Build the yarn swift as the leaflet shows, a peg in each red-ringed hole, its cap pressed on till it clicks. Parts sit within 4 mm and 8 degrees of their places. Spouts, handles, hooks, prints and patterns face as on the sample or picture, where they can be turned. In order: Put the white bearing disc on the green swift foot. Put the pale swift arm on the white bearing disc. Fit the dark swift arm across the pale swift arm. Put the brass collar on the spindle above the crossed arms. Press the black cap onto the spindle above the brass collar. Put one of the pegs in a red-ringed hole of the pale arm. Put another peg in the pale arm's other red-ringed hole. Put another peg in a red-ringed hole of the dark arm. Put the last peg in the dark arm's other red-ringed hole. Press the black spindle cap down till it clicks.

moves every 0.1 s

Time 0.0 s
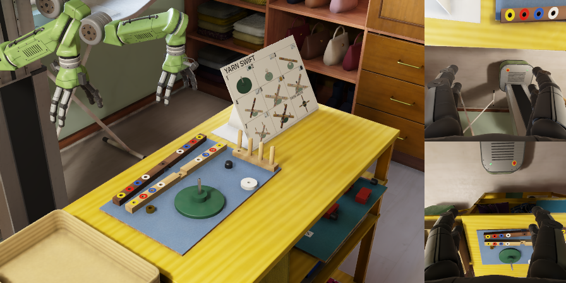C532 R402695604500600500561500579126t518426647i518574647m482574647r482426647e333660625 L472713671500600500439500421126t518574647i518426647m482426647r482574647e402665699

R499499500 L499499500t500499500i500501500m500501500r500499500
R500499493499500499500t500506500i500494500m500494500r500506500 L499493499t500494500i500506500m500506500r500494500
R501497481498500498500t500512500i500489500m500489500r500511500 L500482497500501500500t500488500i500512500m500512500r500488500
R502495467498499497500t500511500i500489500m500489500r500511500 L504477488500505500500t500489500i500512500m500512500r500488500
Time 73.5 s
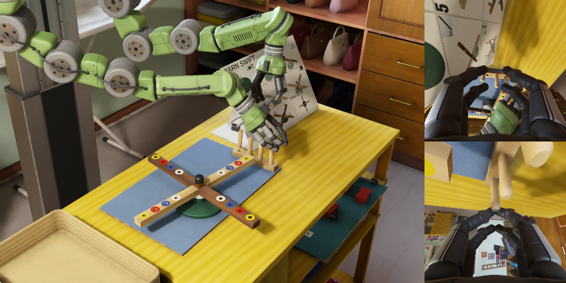C532 R554721604567571479530500595000t518494647i518506647m482506647r482494647e434673618 L546705643489598483585500447025t518520646i518479647m482480647r482520646e481663675

R492463496500502500500t500525485i500467477m500467478r500533478 L498497500
R482465487500507500500t500528482i500463473m500463473r500536474 L496489499
R471470479500513500500i500463473 L492481496
R463480473500516500500 L481486488500502500500
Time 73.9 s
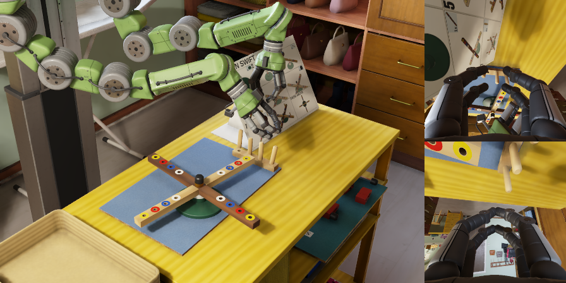C532 R545708597564571471542499591000t518496646i518506646m482504646r482495646e429677617 L544700642489598483585500447025t518520646i518479647m482480647r482520646e480660675

R459488469499518500500t500523485i500466477m500468477r500532478 L469497480500504500500
R458493468499519500500t500517490i500475485m500476485r500523486 L463508475500505500500
R458493468500519500500t500510494i500484491m500486492r500514492 L462515475500505500500
R459493468500519500500t500502497i500495497m500496497r500504497 L465522477500504500500
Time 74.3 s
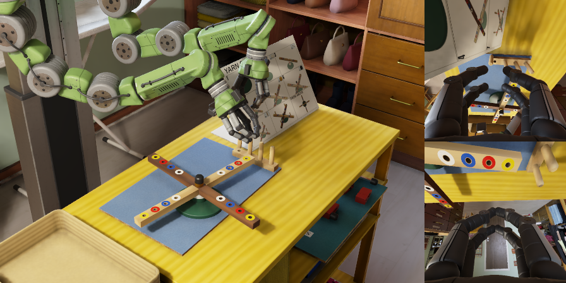C532 R528704583555571455564499577000t518496646i518506646m482505646r482494646e421685615 L529705632488598484581500442025t518520646i518479647m482480647r482520646e470664672

R459493468500519501500t500500499i500498499m500499499r500501499 L469524480500504501500
R460493468499519501500t500501499i500498499m500499499r500501499 L479524487
R459492467499519501500 L489521493
R459493468500519501500 L496512498499500500500
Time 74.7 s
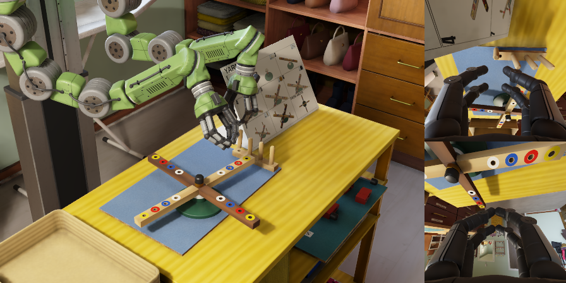C532 R510701570541571442582500557000t518494646i518507646m482506646r482493645e415688613 L522715627487598484579501439025t518520646i518479647m482480647r482520646e464672671

R459493468500519500500
R459493468499519500500
R459492467500519501500 L498499500
R459492467500519501500
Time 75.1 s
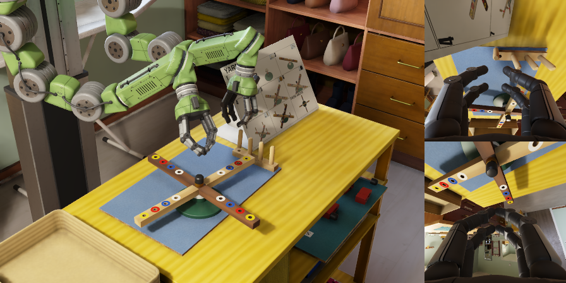C532 R493698556524571434594499533000t518494646i518507646m482506646r482493645e411689610 L522715627487598483579500439025t518520646i518479647m482480647r482520646e463673672

R459493467500519501500
R459493467499519501500
R459493467499519501500m500497499
R459494467500519500500r500503499
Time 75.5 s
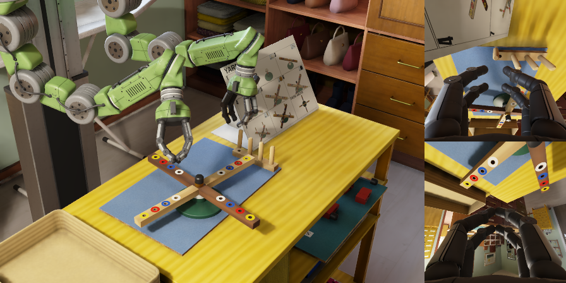C532 R476695542505571429600500507000t518494646i518507646m482506646r482493645e408689605 L522715627487598483579500439025t518520646i518479647m482480647r482520646e463673672

R460498468500519500500
R467513474500515501500
R477527481499511501500
R487531490
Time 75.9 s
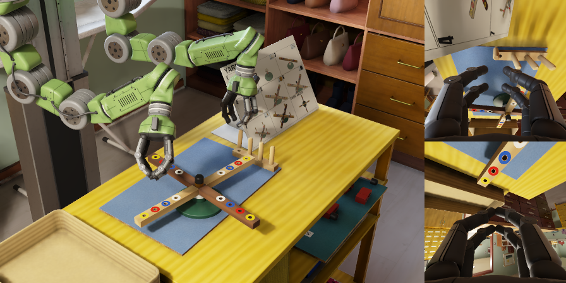C532 R464702532491570430599500488000t518494646i518507646m482506646r482493645e405691601 L522715627487598483579500439025t518520646i518479647m482480647r482520646e463673672

R495526498500502500500
R498515501
hold
hold
R499499500
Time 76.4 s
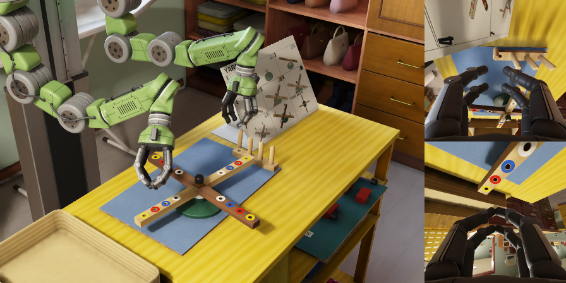C532 R463708532491571430599500487000t518494646i518507646m482506646r482493645e403694601 L522715627487598483579500439025t518520646i518479647m482480647r482520646e463673672

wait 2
Rm500496499 L499499500
R500499500
Rr500504499
hold
Rr500504499 L499499500
hold
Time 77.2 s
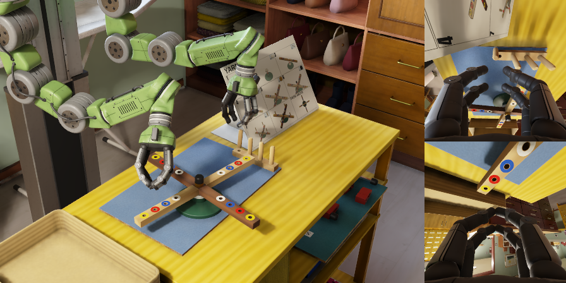C532 R464708532491571430599500487000t518494646i518507646m482506646r482493646e403694601 L522715627487598483579500439025t518520646i518479647m482480647r482520646e463673672

L499504501
L500512502
Rt500503499 L501517503
L500518502
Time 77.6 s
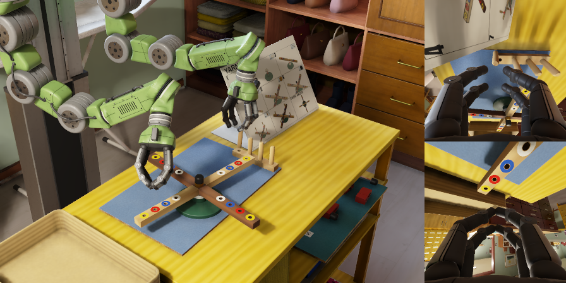C532 R464708532491571430599500487000t518494646i518507646m482506646r482493646e403694601 L523721627487598483579500439025t518520646i518479647m482480647r482520646e464676672

L499516501500501499500
L499513501
L499511501
L499511501
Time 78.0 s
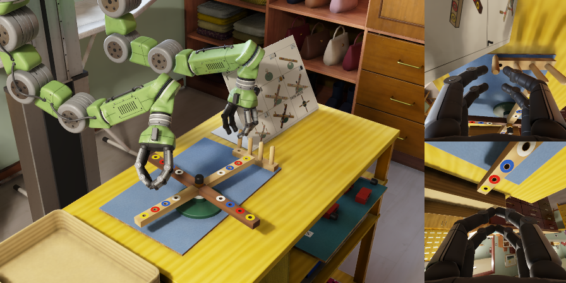C532 R464708532491571430599500487000t518494646i518507646m482506646r482493646e403694601 L523727628487598484579500438025t518520646i518479647m482480647r482520646e463680672

L498509500
L499504500
L499500500
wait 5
Lt500496500i500505500m500505500r500496500
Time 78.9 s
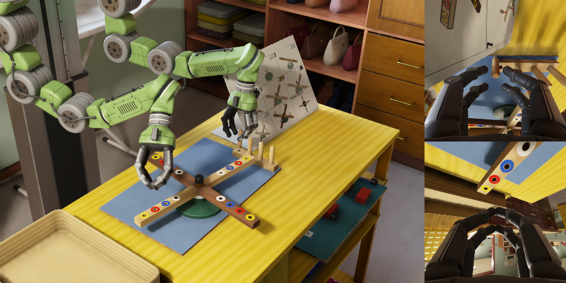C532 R464708532491571430599500487000t518494646i518507646m482506646r482493646e403694601 L523729628488598484579500438025t518520646i518479647m482480647r482520646e463681672

hold
Lt500496500i500505500m500505500r500496500
Lt500496500i500505500m500505500r500496500
Lt500496500i500505500m500505500r500496500
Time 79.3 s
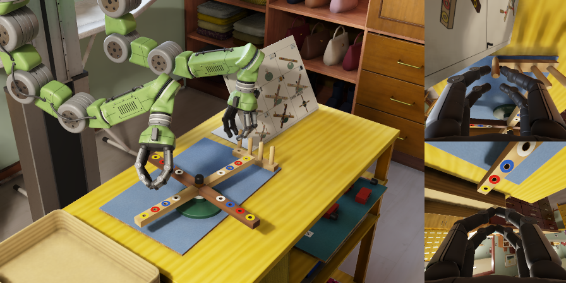C532 R464708532491571430599500487000t518494646i518507646m482506646r482493646e403694601 L523729628488598484579500438015t518516646i518485647m482485647r482516646e463681672

Lt500496500i500505500m500505500r500496500
Lt500501500i500501500m500505500r500495500
Lt500501500m500505500
Li500500499m500505500r500495500
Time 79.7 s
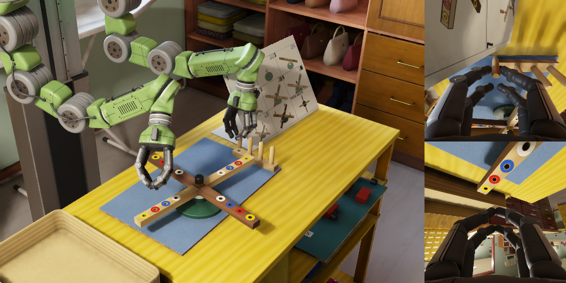C532 R464708532491571430599500487000t518494646i518507646m482506646r482493646e403694601 L523728628488598484579500438013t518515647i518486647m482491647r482511646e463681672

Lm500505500r500495500
Lr500495500
Lt500499500i500501500m500501500r500499500
Lt500488495i500516493m500516491r500485492
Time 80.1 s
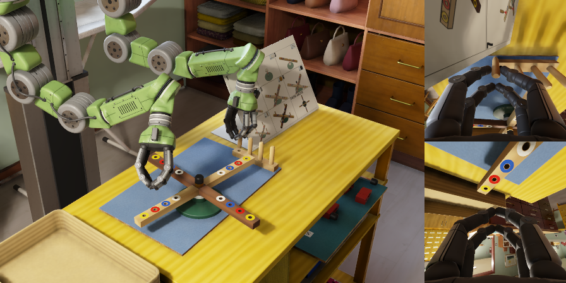C532 R464708532491571430599500487000t518494646i518507646m482506646r482493646e403694601 L523729628488598484579500438013t518515647i518486647m482494647r482508647e463681672

Lt500478489i500530484m500529481r500472482
Lt500473485i500538476m500537473r500464474
hold
hold
Rm500497498 Li500536477r500465476
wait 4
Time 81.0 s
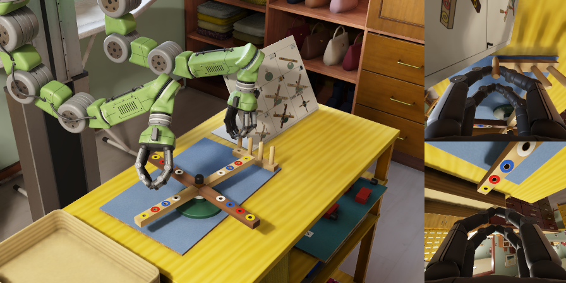C532 R464708532491571430599500487000t518494646i518507646m482506646r482493646e403694601 L523729628488598484579500438008t518512646i518489646m482497645r482506645e463681672

L499494500
L499485500
L498474496500498500500
L498465489500496500500
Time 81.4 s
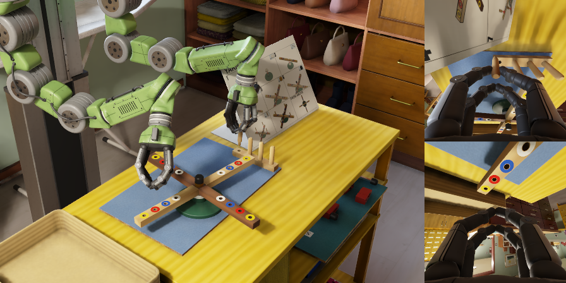C532 R464708532491571430599500487000t518494646i518507646m482506646r482493646e403694601 L523721626488598483580500440008t518512646i518489646m482497645r482506645e463678672

L498466476501492500500
L498475461501486501500
R499500500 L497484450500482501500
L497488445499481500500
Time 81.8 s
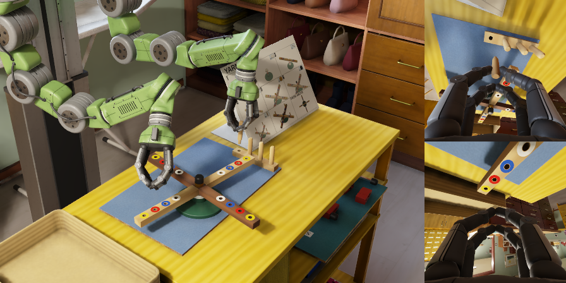C532 R464708532491571430599500487000t518494646i518507646m482506646r482493646e403694601 L523711609490598482591501458008t518512646i518489646m482497645r482506645e466669664

L497489445499481499500
L497490447500481499500
L497494454499484499500
L497501466499488499500
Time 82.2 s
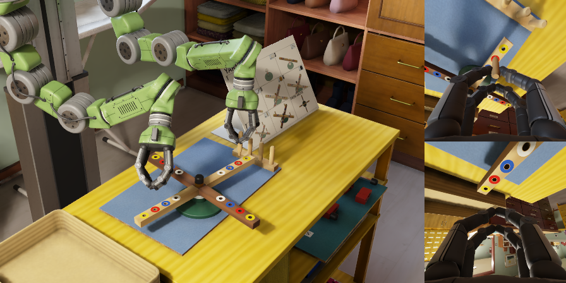C532 R464708532491571430599500487000t518494646i518507646m482506646r482493646e403694601 L522709588496598480598501482008t518512646i518489646m482497645r482506645e469664652

L498505481499492500500
L499503493
hold
hold
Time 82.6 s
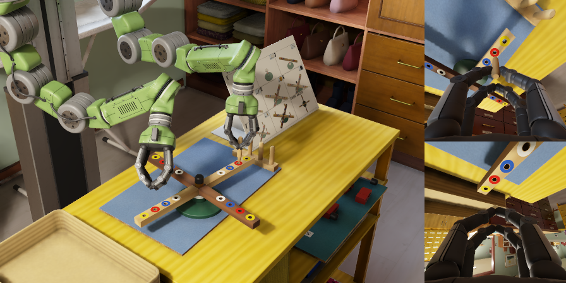C532 R464708532491571430599500487000t518494646i518507646m482506646r482493646e403694601 L522710584496598480599501487008t518512646i518489646m482497645r482506645e469664649

L499499501
L499499500500500499500
hold
hold
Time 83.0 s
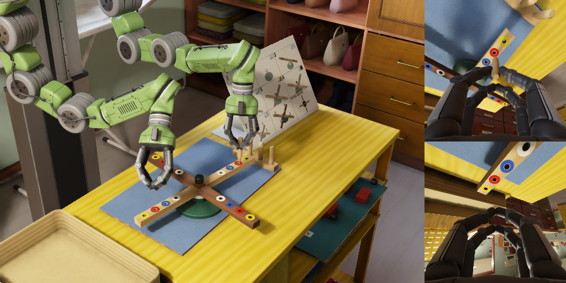C532 R464708532491571430599500487000t518494646i518507646m482506646r482493646e403694601 L522710584497598480599500487008t518512646i518489646m482497645r482506645e469664649

L499499501
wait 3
R500489502500499500500t500502499 L500488503
R504479505500497500500t500497499i500501499m500501499r500499499 L503477506
R516480515500492500500t500489500i500510500m500509500r500491500 L511472517500498500500
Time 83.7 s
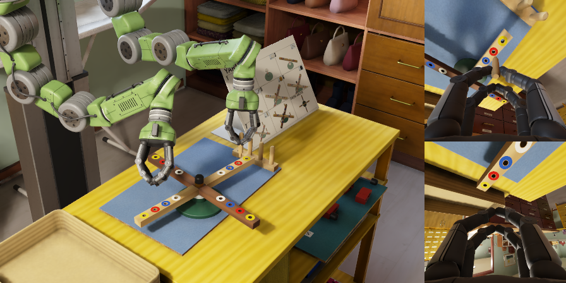C532 R465704532492571430599500489000t518493646i518507646m482507646r482493646e404693601 L523705585497598480599500487008t518512646i518489646m482497645r482506645e469661650

R528489526500487500500t500484501i500515501m500515501r500486501 L519476530500496500500
R535497532500484500500t500487501r500487501 L526482539500495500500
R537503533500482500500m500508501 L529488543500495500500
R537507533500482500500t500499500r500497500 L530490543500495500500
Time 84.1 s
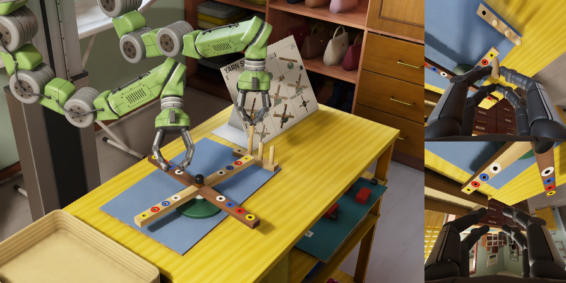C532 R479702545507571430599501511027t518478646i518521647m482520647r482480646e407692606 L533697600499598479600500493008t518512646i518489646m482497645r482506645e474657657

R537507532500482499500i500500499 L530489542500495500500
R537507532500482499500i500499500 L529489541501495500500
R536507532500481499500t500501500i500499500e504500505 L528490541501495500500e519497515
R536507532500481499500e501499504 L527490541500495500500e519500515
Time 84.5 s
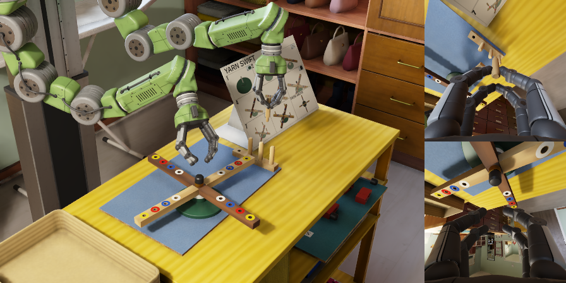C532 R496705559526570434593501537027t518479646i518521647m482521647r482479646e410692611 L547693618500598479600501501008t518512646i518489646m482497645r482506645e480654664

R536508532500482499500e508498507 L526490539500495500500e518496515
R536507532500482500500t500501500i500499500m500499500r500501500 L521491532500496499500
R537507532500481500500 L515494523501497499500
R537507531501481499500 L507496511
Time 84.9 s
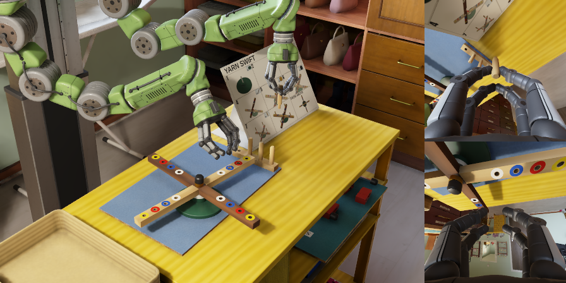C532 R513709573542570443580501560025t518480646i518520647m482520647r482480646e414691614 L557690632501598479600500507008t518512646i518489646m482497645r482506645e486653670

R536507531501482499500
R536507530501482499500 L498499500
R536507531500481499500
R537507531500481499500
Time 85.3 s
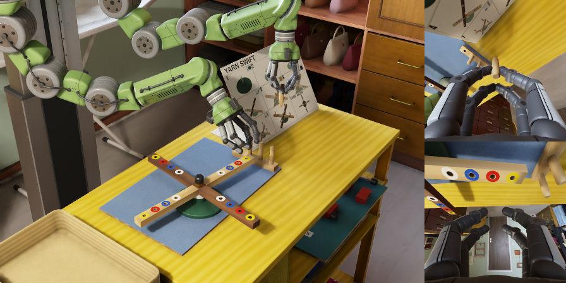C532 R530712587556571456561501579024t518480646i518520647m482520647r482480646e420688616 L558690633501598480600500507008t518512646i518489646m482497645r482506645e487652670

R537507531501481499500 L498499500
R537507531501481500500
R535508529500482500500
R527511523500486499500
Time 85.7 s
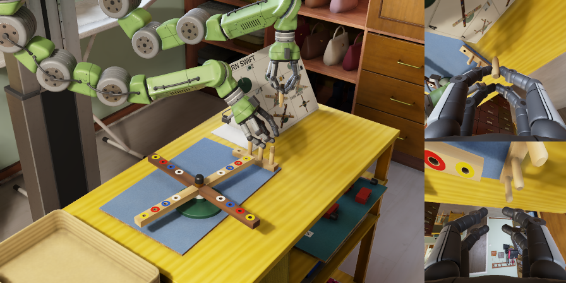C532 R547716601565571472538501592024t518480646i518520647m482520647r482480646e429680618 L558690633501598480600500507008t518512646i518489646m482497645r482506645e487652670

R517516514501491499500
R507518506501495499500
R500516501
R497515499
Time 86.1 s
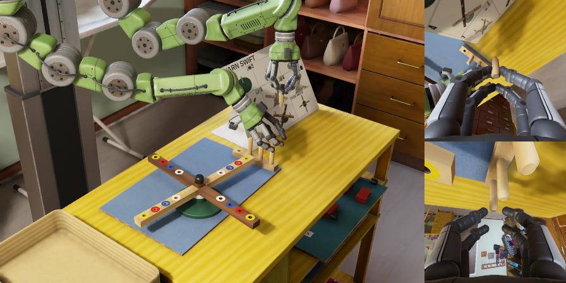C532 R552723605567571479530500595024t518480646i518520647m482520647r482480646e432677618 L558690633501598480600500507008t518512646i518489646m482497645r482506645e487652670

R498513499
R498508499
hold
hold
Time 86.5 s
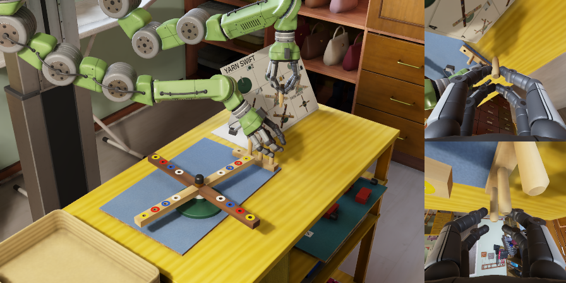C532 R552727605568571479530500595024t518480646i518520647m482520647r482480646e432677618 L558690633501598480600500507008t518512646i518489646m482497645r482506645e487652670

R497499500
hold
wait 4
R497498500
hold
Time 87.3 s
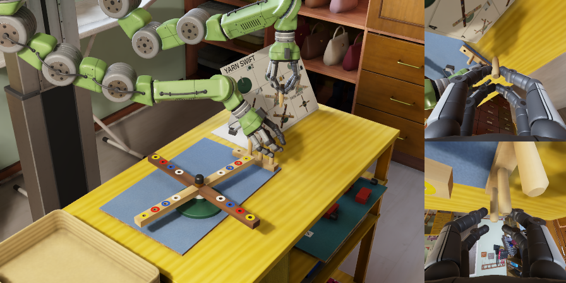C532 R552727605568571479530500595024t518480646i518520647m482520647r482480646e431678618 L558690633501598480600500507008t518512646i518489646m482497645r482506645e487652670

hold
hold
R497499500t500505500i500494500m500495500r500504500
R496499500
Ri500494500m500495500r500505500
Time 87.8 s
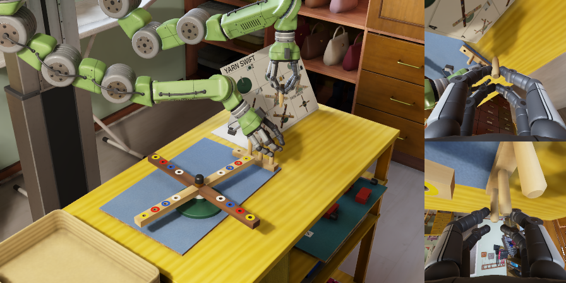C532 R551727605568571479530500595016t518484646i518516647m482516647r482483646e431679618 L558690633501598480600500507008t518512646i518489646m482497645r482506645e487652670

Rt500505500i500494500m500495500r500505500
Ri500494500m500495500r500505500
Rt500499500i500499499m500495500r500505500
Rt500499500i500499499m500495500r500505500
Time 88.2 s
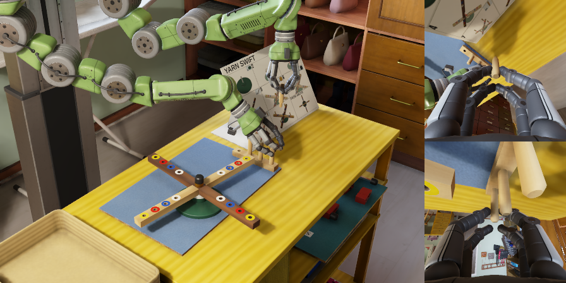C532 R551727605568571479530500595013t518485647i518514647m482511647r482489646e431679618 L558690633501598480600500507008t518512646i518489646m482497645r482506645e487652670

R498497499m500495500r500505500
R498490499m500494500r500505500
R497481500r500505500
R496470499t500507498i500491497m500492497r500507497
